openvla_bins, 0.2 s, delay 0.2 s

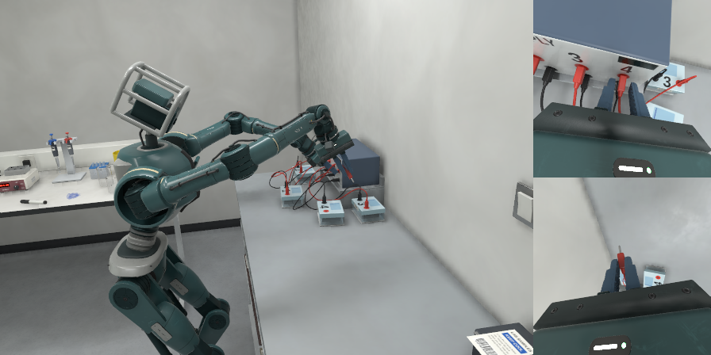R 256 -21 1385, 49 80 35, -87 49 8, 11. L 278 -32 1809, 74 60 31, 13 33 -93, 25. Base. Camera 765, -6 -94 -34

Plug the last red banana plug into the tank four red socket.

121 121 155 148 136 136 0 113 112 121 128 120 125 57 128 128 128
